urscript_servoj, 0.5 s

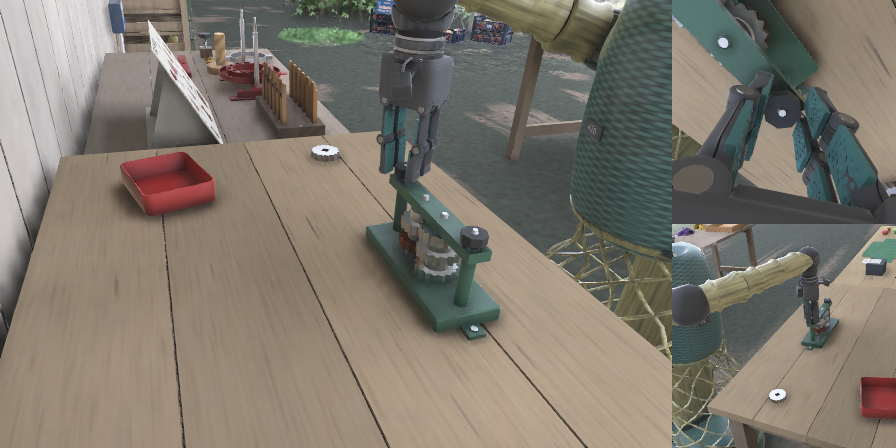R joints 108 6 88 97 -73 -88 -139, 601 238 132, 0 0 -100, 75 -66 0, 30. Torso joints 520. Base. Camera 742 909 418, -6 -86 -50, -100 4 4
servoj([1.8774, 0.1083, 1.5276, 1.6924, -1.2675, -1.5278, -2.4230])
rq_move(186)
set_torso([0.520])
set_base([0.000, 0.000, 0.0000])

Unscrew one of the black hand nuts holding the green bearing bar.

servoj([1.8958, 0.1076, 1.5097, 1.6926, -1.2522, -1.5127, -2.1963])
rq_move(160)
set_torso([0.519])
set_base([0.000, 0.000, 0.0001])
